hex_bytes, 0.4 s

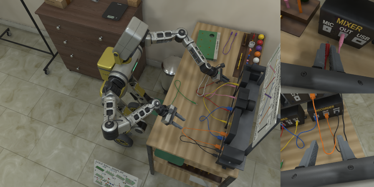R 148 1287 594, 75 57 -32, -39 0 -92, 45. L 519 1428 980, 80 57 -17, -21 0 -98, 11. Base. Camera 2292, -6 84 53, 100 7 0

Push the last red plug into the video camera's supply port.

80080080080080080098191C9793B8791801849FFF800800800
